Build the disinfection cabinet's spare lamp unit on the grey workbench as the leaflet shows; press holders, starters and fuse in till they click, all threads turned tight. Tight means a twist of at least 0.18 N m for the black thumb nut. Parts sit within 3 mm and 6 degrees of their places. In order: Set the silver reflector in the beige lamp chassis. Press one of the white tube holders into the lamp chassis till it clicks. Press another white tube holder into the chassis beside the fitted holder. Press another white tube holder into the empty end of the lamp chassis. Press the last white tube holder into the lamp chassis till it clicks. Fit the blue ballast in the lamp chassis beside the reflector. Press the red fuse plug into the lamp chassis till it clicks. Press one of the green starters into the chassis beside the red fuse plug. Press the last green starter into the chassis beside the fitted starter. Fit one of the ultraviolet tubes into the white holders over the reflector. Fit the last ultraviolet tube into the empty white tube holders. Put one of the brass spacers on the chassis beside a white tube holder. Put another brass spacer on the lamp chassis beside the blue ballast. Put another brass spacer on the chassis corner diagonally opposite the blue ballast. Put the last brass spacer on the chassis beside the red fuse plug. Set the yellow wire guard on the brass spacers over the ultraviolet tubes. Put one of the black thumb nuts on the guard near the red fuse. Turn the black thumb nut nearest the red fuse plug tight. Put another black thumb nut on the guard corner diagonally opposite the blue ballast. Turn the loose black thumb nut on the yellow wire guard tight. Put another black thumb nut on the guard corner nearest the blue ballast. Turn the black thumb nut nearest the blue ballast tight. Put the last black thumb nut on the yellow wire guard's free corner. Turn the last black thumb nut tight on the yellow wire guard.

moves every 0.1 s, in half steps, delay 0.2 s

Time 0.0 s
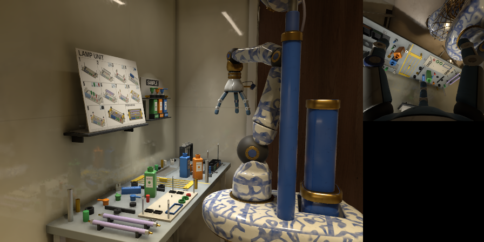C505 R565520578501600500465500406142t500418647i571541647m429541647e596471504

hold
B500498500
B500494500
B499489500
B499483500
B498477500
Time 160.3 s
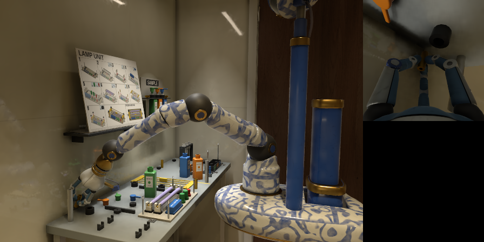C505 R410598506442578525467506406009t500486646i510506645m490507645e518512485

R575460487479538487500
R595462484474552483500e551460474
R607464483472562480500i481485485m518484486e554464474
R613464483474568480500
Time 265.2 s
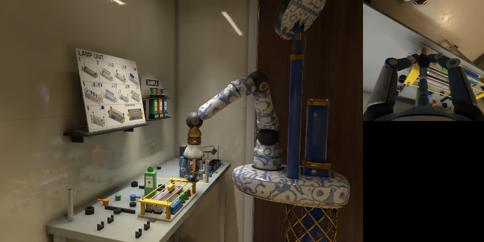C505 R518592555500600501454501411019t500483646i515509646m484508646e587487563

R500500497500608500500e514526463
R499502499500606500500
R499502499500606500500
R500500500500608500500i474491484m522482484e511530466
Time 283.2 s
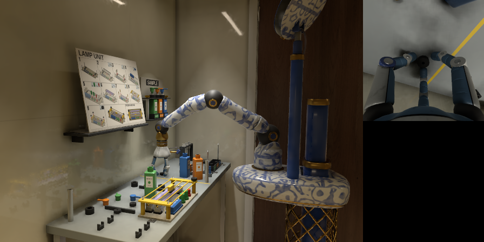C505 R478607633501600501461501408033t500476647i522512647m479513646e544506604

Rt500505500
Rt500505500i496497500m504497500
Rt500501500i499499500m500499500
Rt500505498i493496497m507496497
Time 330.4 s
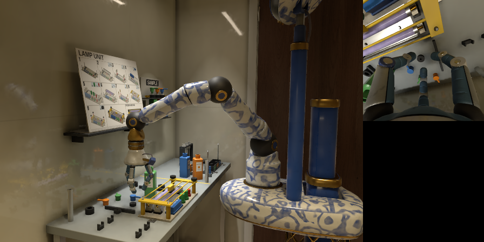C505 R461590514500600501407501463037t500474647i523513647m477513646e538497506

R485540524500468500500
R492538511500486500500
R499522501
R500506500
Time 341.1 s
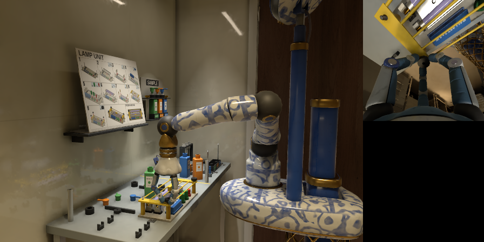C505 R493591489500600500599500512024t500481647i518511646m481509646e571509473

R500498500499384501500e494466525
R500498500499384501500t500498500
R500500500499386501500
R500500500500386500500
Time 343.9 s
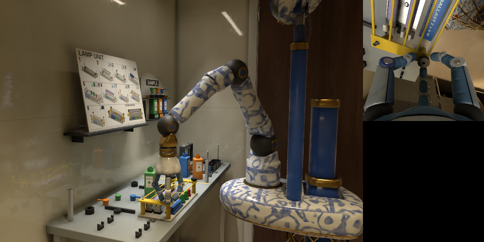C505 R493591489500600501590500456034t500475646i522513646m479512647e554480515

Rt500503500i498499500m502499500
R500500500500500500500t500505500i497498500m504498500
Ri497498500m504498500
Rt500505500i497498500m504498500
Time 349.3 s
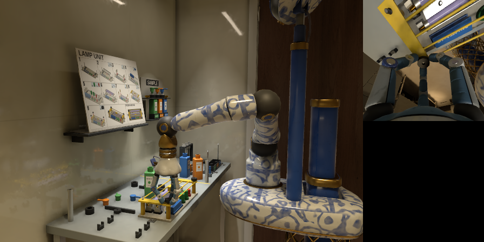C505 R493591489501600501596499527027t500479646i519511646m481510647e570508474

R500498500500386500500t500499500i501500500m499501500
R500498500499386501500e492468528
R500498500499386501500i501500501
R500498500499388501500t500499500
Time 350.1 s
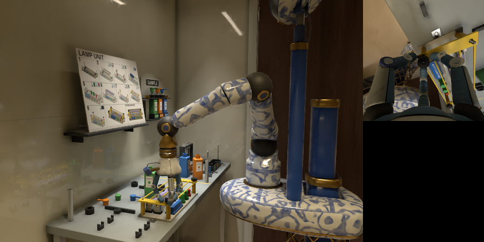C505 R493591489500600501465499594033t500475646i521512647m479512647e567494486

R500498500499386501500
R500498500500388500500e487480530
R500500500500388500500
R500500500500386500500
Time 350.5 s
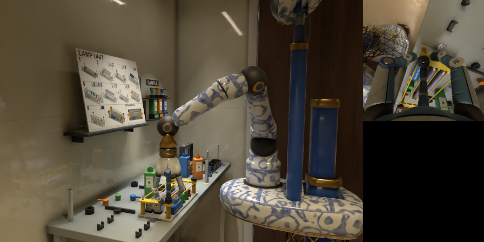C505 R493591489500600501407500538034t500475646i521512647m479512647e564488494

R501498501499388499500e486486531
R500498500499386499500
R500500500499388501500
R499498501499388501500
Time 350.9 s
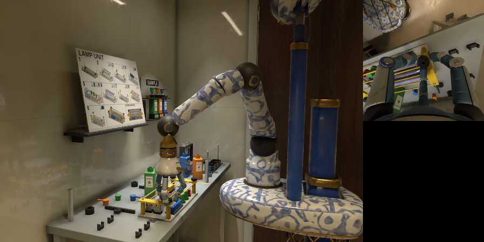C505 R493591489500600501409501458034t500475646i521512647m479512647e561485500

R500498503500388500500e487492524
R500498500500388500500
R501500499500386500500
R500500500500388500500
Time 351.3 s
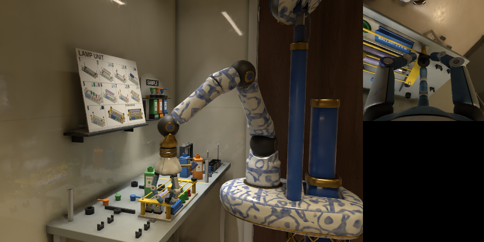C505 R493591489500600501469501405034t500475646i521512647m479512647e558482506

R499498501500388500500e490496521
R499498501500386500500
R501500501500394500500
R500500500500434500500
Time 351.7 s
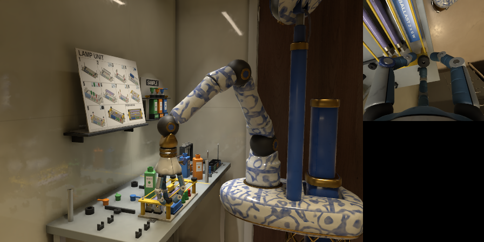C505 R493591489500600501549501413034t500475646i521512647m479512647e556481512

R500500500500476500500
hold
hold
Rt500502500i497498500m502499500
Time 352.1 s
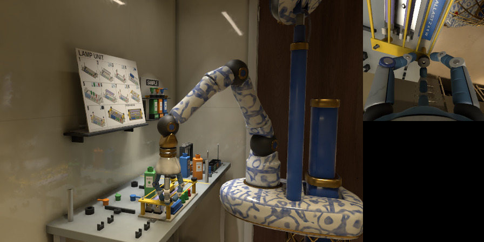C505 R493591489500600501585500448034t500475646i521512647m479512647e554481515

Rt500504500i495497500m504498500
Rt500504500
Rt500504500i495497500m504498500
Rt500504500i495497500m504497500
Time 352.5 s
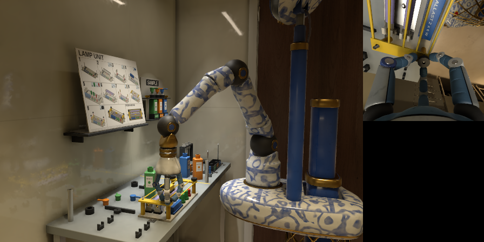C505 R493591489500600501585500447028t500477646i518511647m481511647e554481515

Rt500504500i499499499m505497500
Rt500502500i500500499m500500499
Rt500504498i491495495m508496496
Rt500508496i485491493m513493493
Rt500509495i484491492m514492493
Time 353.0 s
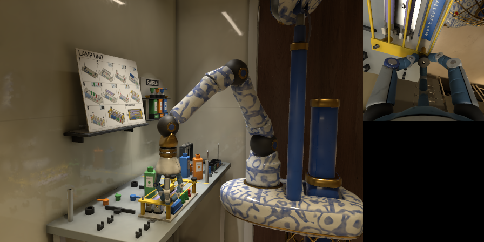C505 R493591489500600501585500447023t500481647i517510647m483510647e554481515

R500498500500506500500
R500498500500546500500m513494494
R500498500500588500500e511502480
R501498501500610500500t500509496i484492492m513493493
R500500500500614500500t500510495i483491491m515492492
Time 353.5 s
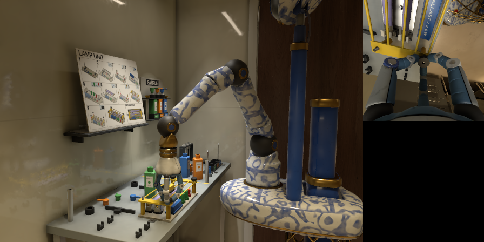C505 R493591489500600501577500437021t500482646i516509647m484509646e554481514

R500500500500614500500t500512495i481490490m517491491e514506472
R500498500500614500500t500513494i480490489m517491490
R500500500500614500500
R501500501501614499500e514510469
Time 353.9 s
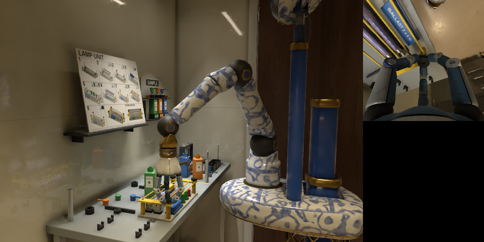C505 R493591489500600501508501400020t500482646i516509647m484509646e557482509

R501500501501616499500
R500500500501614499500
R500500500500614500500
R500500500501614501500e517516466
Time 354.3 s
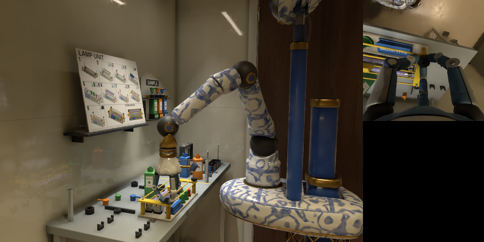C505 R493591489501600501431501427020t500482646i516509647m484508646e560484503

R501500499503614500500
R500500500501614499500e515522462
R500500500500616500500
R500502500501614501500
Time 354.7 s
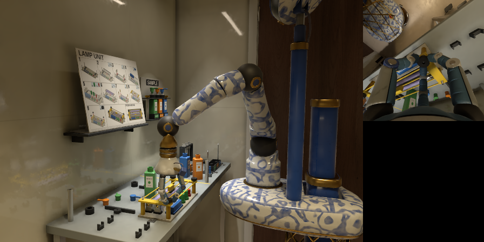C505 R493591489500600501400500502020t500482646i516509647m484508646e563487496

R500502500500614500500e514526463
R500502500501614499500
R500502500501614499500
R500502500501614499500m518492491e511532466
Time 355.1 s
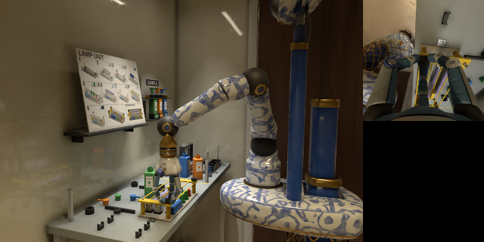C505 R493591489500600501434500575020t500482646i516509647m484508646e566491489

R500502500501614499500
R500502500503616500500
R500502503503614500500e510536467
R500502503500614500500
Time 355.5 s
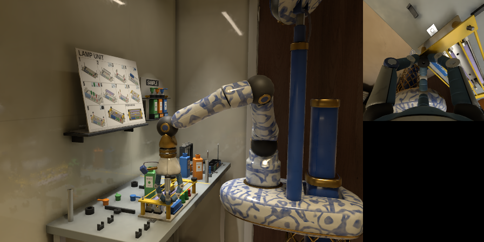C505 R493591489501600501511499599020t500482646i516509647m484509646e568498482

R499502501500614500500e506538472
R500502503501614499500
R500502503501614499500
R500504503501608499500e503536477
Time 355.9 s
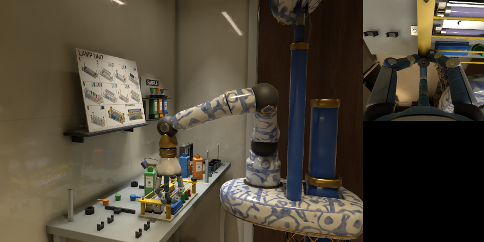C505 R493591489500600500581500559020t500482646i516509647m484509646e570505476

R500502503501568499500
R500502503500528500500
hold
hold
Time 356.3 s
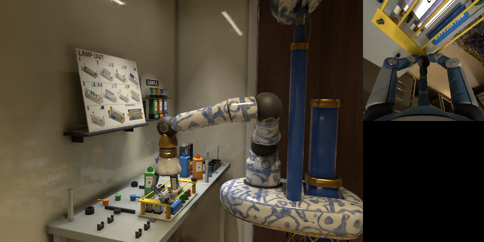C505 R493591489500600501600500492020t500482646i516509647m484509646e571512471

R501502501501502499500t500509496i485492493m514494493
Rt500503499i495497498m505498498
R500502503500492500500t500499500i500501500m499500500
R500502503500474500500t500499500i501501500m499501500
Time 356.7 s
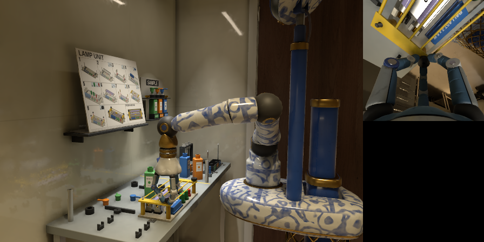C505 R493591489500600500599500489020t500482646i516509647m484509646e571512471

R501502501500436500500t500498500i501501500m499501500
R501502501499402499500t500498500i502501500m499502500e494474517
R501500501499384499500t500496500i504501500m497502500
R500500500499382501500t500496500m497502500
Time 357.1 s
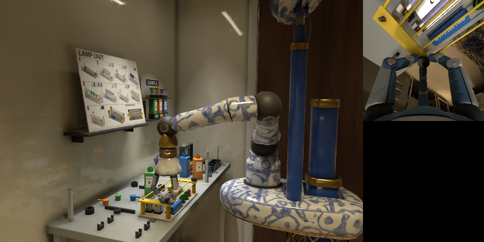C505 R493591489500600501600500510025t500480646i517511647m482509647e570510472

R500500500499382501500t500496500
R500498500499382501500t500499500i502501500e493466527
R500498500499380501500
R499500499499382501500i502498499
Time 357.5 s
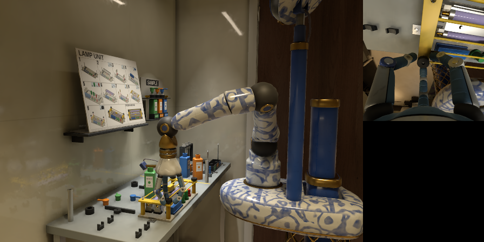C505 R493592489501600501559499581032t500476646i521511647m479512647e569502478

R497500497499382501500i503497500e487470533
R496498496499382501500i505493500
R497498494499382501500i509490501
R500500500500380500500i506493500e485474535
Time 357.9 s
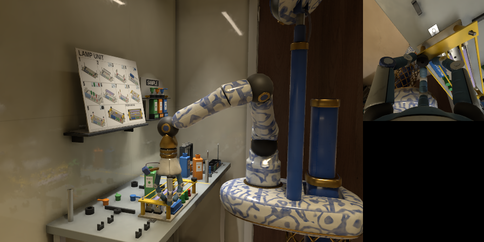C505 R493592490501600501477499597034t500476646i514523645m479512647e567495484

R500498500499382499500i503497500
R501498499499382499500
R500498500499382501500i499502501e487480533
R500498500499382501500t500499501
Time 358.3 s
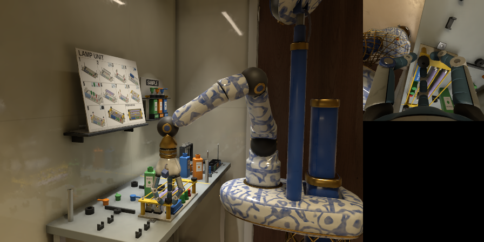C505 R493592489501600501411500546033t500476646i523510646m479512647e564489492

R500500500500382500500
R499498501500382500500
R499498501500382500500e487488530
R500498500500384500500
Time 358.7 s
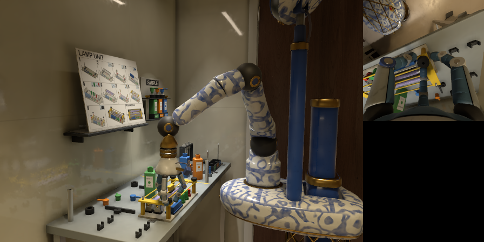C505 R493592489500600501407501462034t500475647i523512647m479512647e561485499

R501500499500382500500m499501500
R500500500499382499500
R501498501499382499500e486492525
R500498500500382500500
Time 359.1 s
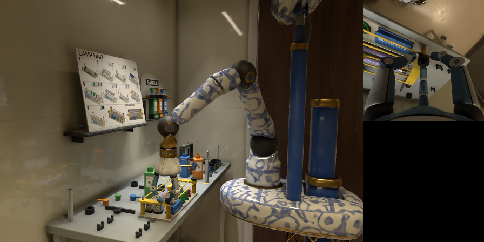C505 R493592489500600501468501405034t500475647i522512647m479512647e558482506

R500498500499382501500
R499500501499390501500
R500500503500430500500
R500500500500474500500
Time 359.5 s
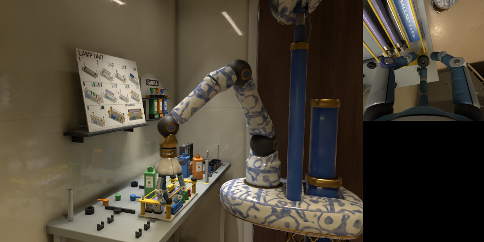C505 R493591489500600501551500414035t500475647i522512647m478513647e555481512

R501500499500496500500
hold
hold
hold
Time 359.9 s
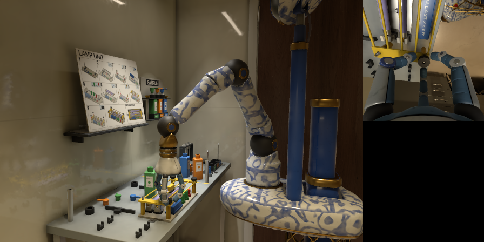C505 R493592489500600500575500434035t500475647i522512647m478513647e554480514

Rt500506500i494497500m504497500
hold
Rt500506500m505497500
Rt500506500i494497500m505497500
Rt500504500i498499500m505498500
Rt500503498i495497497m504498498
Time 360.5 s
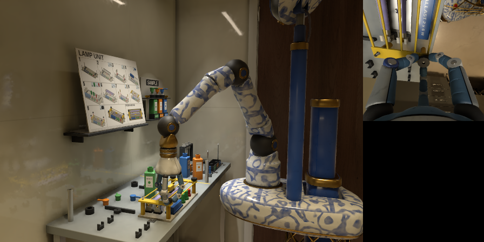C505 R493592489500600501575500434025t500480647i518510647m482510647e554480514

Rt500508495i488493493m510494494
R500500500t500514493i482489489m516490490
R500498500500526500500t500515493i481489489m518490490e506502489
R500498500500572500500m517490490
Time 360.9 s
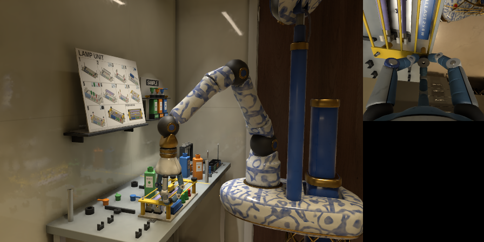C505 R493592489500600501575500434021t500482646i516509647m484509646e554481514

R500498500500606500500
R501498501500618500500e514506472
R500498500500620500500
R500498500501620499500
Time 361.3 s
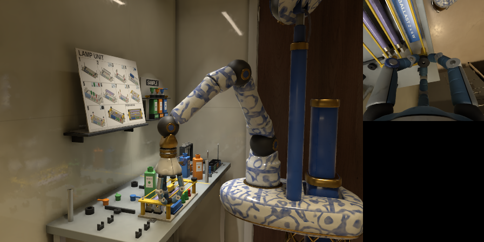C505 R493592489500600501530500404020t500483646i516509647m484510646e556481511

R500500500501620499500
R500500500500620500500e515512467
R500500500500620500500
R500500500500620500500
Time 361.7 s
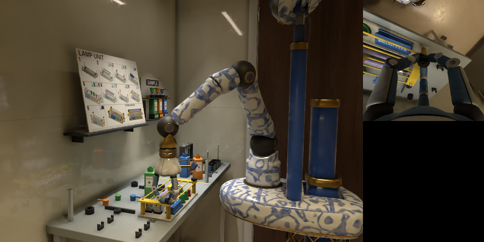C505 R493592489501600501446501416020t500482646i516509647m484509646e558483505

R500500500500620500500e517516466
R500500500501620499500i482490490m515489491
R500500500501620499500
R500500500503620500500e517522463
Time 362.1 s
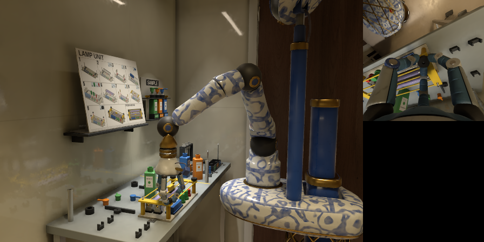C505 R493592489500600501401500487020t500482646i516509647m484509646e562486498

R500500500501618501500
R500502500501620501500e517528460
R500502500500620500500
R500502500501620499500
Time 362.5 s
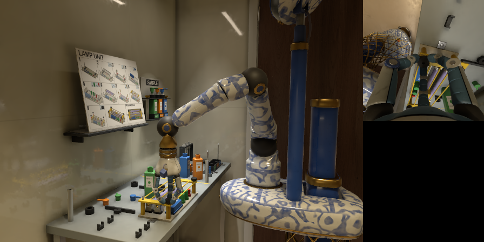C505 R493591489500600501426500567020t500482646i515509646m484509646e565490491

R500502500501620499500e511534463
R500502500501618499500
R500502500501618499500e511538463
R500502503501620499500
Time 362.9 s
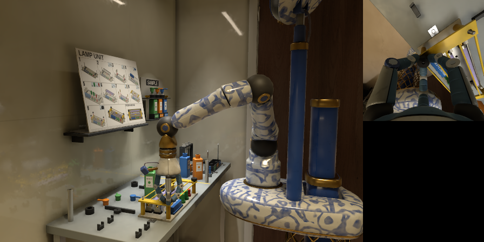C505 R493591489501600501505499600020t500482646i515509646m484509646e567497483

R500502500503620500500
R500502500503620500500e508540472
R500502500501618499500
R500502503500620500500e503540475
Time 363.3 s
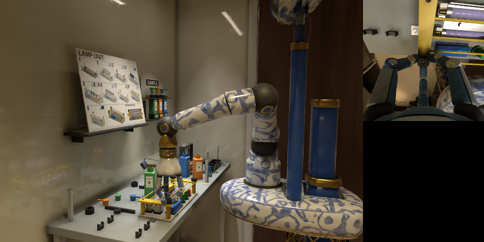C505 R493591489500600501579499561020t500482646i515509646m484509646e569504476

R500502503500594500500
R500502503501548499500i483488490
hold
hold
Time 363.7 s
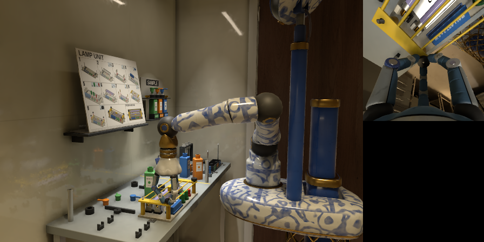C505 R493591489500600500600500493020t500483646i515509646m484509646e571511471

hold
R501502501500502500500t500507497i491494496m509494496
R501502501500504500500t500501500i499500500m501500500
R500502503500492500500t500499500i501501500m499500500
R500504503501474499500t500499500i501501500m498501500
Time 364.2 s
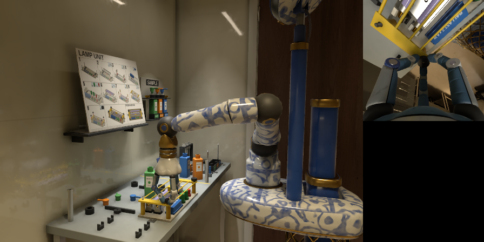C505 R493591489500600500599500489020t500482646i516509647m484509646e571512471

R501504501500438497500t500498499i502501499
R500502500499404499500t500497500i502501500m498501500e494474517
R500502500497386500500t500493501i504502500m496502500
R501502499500384500500t500493501m497502500
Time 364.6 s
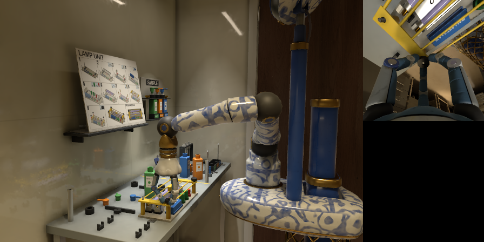C505 R493591489500600501600500509025t500481646i517511647m481510647e570510472

R501502501500382500500t500493501i503501500e494464525
R500498500499384501500t500499500
R500498500499386501500
R499498499499386501500e490468530
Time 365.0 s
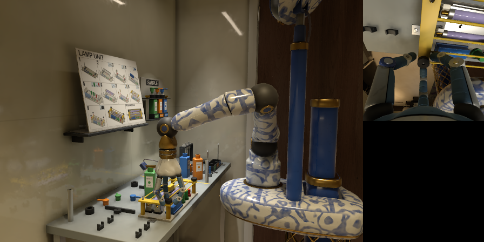C505 R493592489501600501560499580034t500474647i521513647m478512647e569503477

R497498497500384500500i503497500
R497498497499384501500i507491501
R496498496497384500500i510488501e487470535
R499500499499384499500i508492501
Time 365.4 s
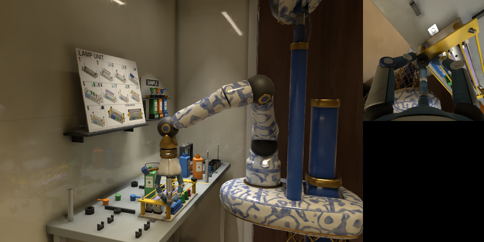C505 R494592490501600502482499598035t500475647i514523645m478512647e567496483

R500500500499384499500i506496501
R500500500499386501500e487476535
R500500500499386501500i500501500
R500498500500386500500i497503500
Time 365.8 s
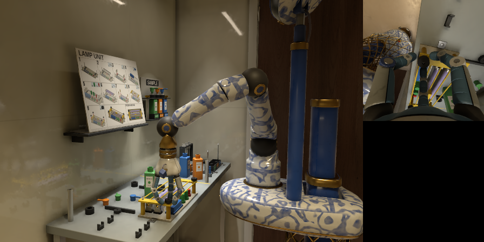C505 R493592489501600501415500552035t500475647i524510646m478512647e564490491

R500498500499386499500e486482531
R500498500497386500500
R499500499499386501500i499501500m503503500
R497498497499384501500m506508500
